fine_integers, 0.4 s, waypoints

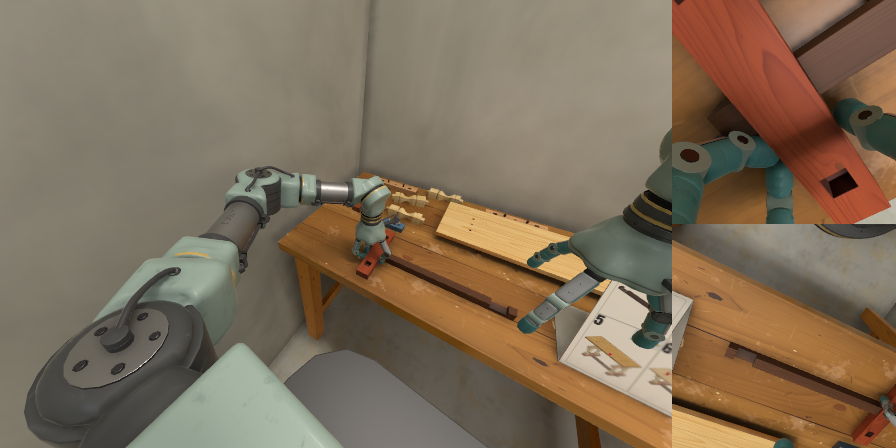R 439 -109 273, 0 0 -100, 0 100 0, 142, tips 0 -82 147, 71 41 147, -71 41 147. L 555 270 23, 4 -4 -100, 0 -100 4, 30, tips 0 43 146, 2 -10 140, -12 -10 142. Base. Head 37 40. Camera 93 52 577, 61 47 -65, 61 -79 0
43878,-10916,27289,-46,-31389,-9,14210,0,-8181,14669,7068,4080,14675,-7068,4079,14675,55539,27029,2266,31031,49,655,3030,0,4284,14639,238,-1043,14048,-1197,-1048,14201,0,0,0,6529,6978

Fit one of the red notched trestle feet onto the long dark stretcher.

43922,-10896,27273,-42,-31395,-15,14210,0,-8180,14669,7067,4080,14675,-7068,4079,14675,55514,27069,2790,31047,62,453,3445,0,4521,14632,1082,-1217,14350,-1536,-1160,14233,3,-1,-1,6518,6978
